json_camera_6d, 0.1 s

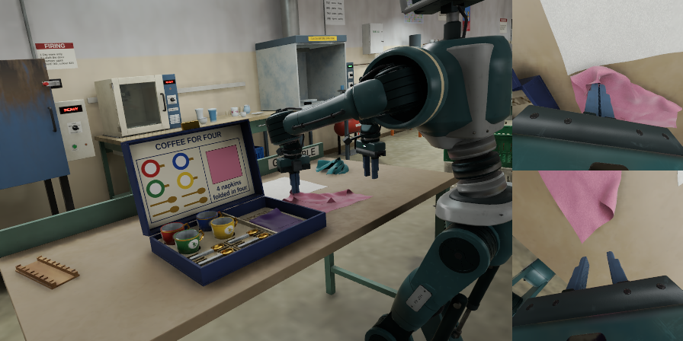R 414 13 1343, 10 96 25, -33 -20 92, 34. L 143 70 1349, 10 97 21, 97 -14 21, 1. Base. Camera 449, -10 -97 -24
{"right": {"position": [0.414, 0.013, 1.343], "rotation": [-0.938, 0.170, -0.302, -0.333, -0.201, 0.921], "gripper": 0.034}, "left": {"position": [0.143, 0.070, 1.349], "rotation": [-0.238, -0.180, 0.955, 0.966, -0.145, 0.213], "gripper": 0.001}, "base": [0.000, 0.000, 0.000]}

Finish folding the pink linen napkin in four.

{"right": {"position": [0.414, 0.013, 1.343], "rotation": [-0.949, 0.163, -0.271, -0.301, -0.207, 0.931], "gripper": 0.034}, "left": {"position": [0.140, 0.073, 1.354], "rotation": [-0.219, -0.190, 0.957, 0.971, -0.139, 0.195], "gripper": 0.000}, "base": [0.000, 0.000, 0.000]}
